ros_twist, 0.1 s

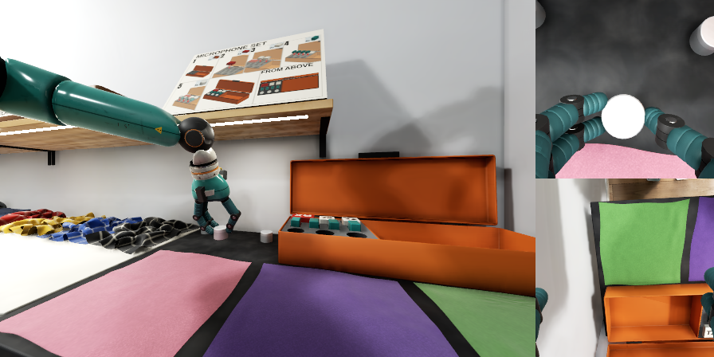R 394 -318 341, 0 0 -100, 0 100 0, 126, tips 0 -75 146, 12 74 147, -12 74 147. L 589 259 59, 42 0 -91, -1 -100 0, 28, tips 0 23 145, 12 -22 147, -12 -23 146. Base. Head 15 0. Camera 178 23 184, 97 26 0, 26 -97 0

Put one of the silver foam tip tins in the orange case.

right_twist: {linear: {x: 0.000, y: 0.000, z: 0.000}, angular: {x: 0.00, y: 0.00, z: 0.00}}
right_gripper: {position: 0.126}
right_thumb: {thumb_x: 0.000, thumb_y: 0.000, thumb_z: 0.000}
right_index: {index_x: 0.000, index_y: 0.000, index_z: 0.000}
right_middle: {middle_x: 0.000, middle_y: 0.000, middle_z: 0.000}
left_twist: {linear: {x: -0.011, y: -0.147, z: 0.094}, angular: {x: -0.05, y: -0.11, z: -0.02}}
left_gripper: {position: 0.013}
left_thumb: {thumb_x: 0.000, thumb_y: 0.000, thumb_z: 0.000}
left_index: {index_x: 0.000, index_y: 0.000, index_z: 0.000}
left_middle: {middle_x: 0.000, middle_y: 0.000, middle_z: 0.000}
cmd_vel: {linear: {x: 0.000, y: 0.000}, angular: {z: 0.00}}
head: {pan: 0.00, tilt: 0.00}
